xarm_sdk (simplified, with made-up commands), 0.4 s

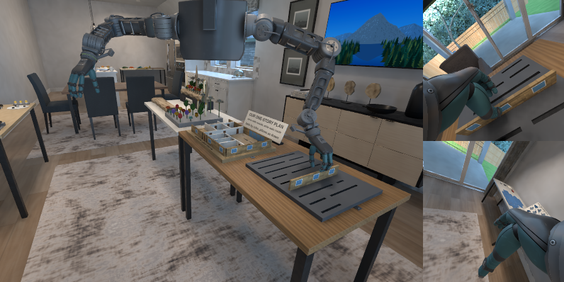R 391 -471 1207, 0 0 -100, 100 -1 0, 96, tips 15 -12 123, 21 106 124, 4 106 125, -13 107 122. L 320 530 916, 5 3 -100, -81 -59 -6, 34, tips 15 -22 124, 23 -71 125, 6 -72 126, -10 -40 66. Base. Camera 1232 195 1366, -92 -14 -37, -16 99 2
right.set_servo_cartesian([390.9, -471.2, 1206.7, 180.0, -0.1, 89.6])
right.set_gripper_position(850)
right.move_thumb(15.0, -12.1, 123.1)
right.move_index(21.1, 105.7, 124.2)
right.move_middle(4.0, 106.3, 125.3)
right.move_ring(-12.5, 106.7, 121.6)
left.set_servo_cartesian([319.8, 529.5, 916.0, -176.6, -0.1, -53.8])
left.set_gripper_position(302)
left.move_thumb(15.2, -22.2, 124.3)
left.move_index(23.4, -71.1, 125.5)
left.move_middle(6.3, -71.6, 125.6)
left.move_ring(-9.8, -40.0, 65.7)
base.move(0.0, 0.0, 0.0)

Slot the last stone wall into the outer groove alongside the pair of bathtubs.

right.set_servo_cartesian([390.8, -471.5, 1206.8, 180.0, -0.1, 89.6])
right.move_thumb(14.9, -12.0, 123.1)
left.set_servo_cartesian([318.7, 530.2, 896.0, -176.6, -0.1, -53.8])
left.set_gripper_position(212)
left.move_thumb(15.2, -27.2, 124.3)
left.move_index(23.5, -66.1, 125.5)
left.move_middle(6.3, -65.6, 125.6)
left.move_ring(-9.8, -40.0, 65.8)
